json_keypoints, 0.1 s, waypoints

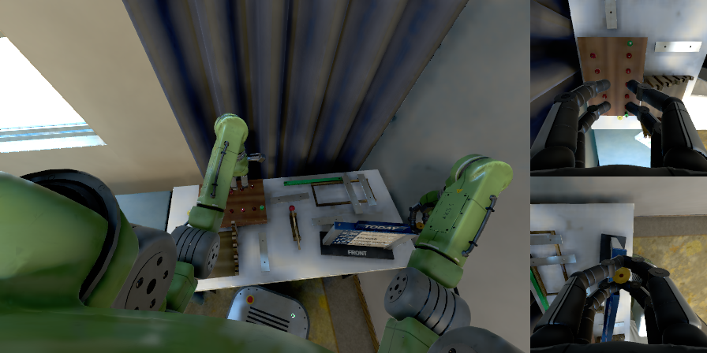R 466 -362 253, -7 -8 -99, -91 -40 9, 0, tips 20 2 143, 18 8 148, -18 5 146, -18 -1 143. L 461 230 235, 0 0 -100, -93 -38 0, 22, tips 19 19 146, 18 -19 147, -18 -19 147, -18 19 147. Base. Camera 100 21 889, 52 17 -84, 31 -95 0
{"right": {"points": [474.5, -352.4, 372.8, 475.3, -357.6, 252.5, 457.0, -365.5, 254.4], "thumb": [19.8, 1.7, 142.9], "index": [18.4, 8.0, 148.5], "middle": [-18.4, 5.3, 146.2], "ring": [-18.4, -0.8, 142.8]}, "left": {"points": [460.6, 230.6, 355.0, 441.6, 222.3, 235.0, 480.3, 238.0, 235.1], "thumb": [18.6, 18.5, 146.2], "index": [18.4, -19.1, 146.7], "middle": [-18.4, -19.1, 146.8], "ring": [-18.4, 19.0, 146.9]}, "base": [0.0, 0.0, 0.000]}

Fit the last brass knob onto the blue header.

{"right": {"points": [473.6, -353.3, 373.1, 475.0, -358.2, 252.7, 456.7, -366.2, 254.5], "thumb": [18.6, 29.0, 121.6], "index": [18.4, -41.7, 104.4], "middle": [-18.4, -38.2, 108.0], "ring": [-18.4, 37.0, 109.8]}, "left": {"points": [418.3, 363.2, 317.6, 398.5, 356.3, 197.6, 437.6, 371.1, 197.6], "thumb": [18.6, 18.6, 146.2], "index": [18.4, -18.8, 146.7], "middle": [-18.4, -19.2, 146.7], "ring": [-18.4, 18.8, 146.8]}, "base": [0.2, 0.0, 0.000]}
